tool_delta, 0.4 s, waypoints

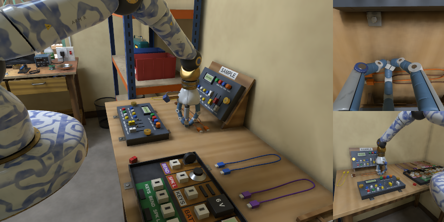R 89 411 754, 1 100 1, 21 -1 98, 11, tips 0 -13 146, 13 7 146, -12 7 146. Base. Camera 426, 1 43 90, 100 -1 0

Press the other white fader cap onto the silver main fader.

R518496454500500514489t500507497i489495495m510495495 B500500500
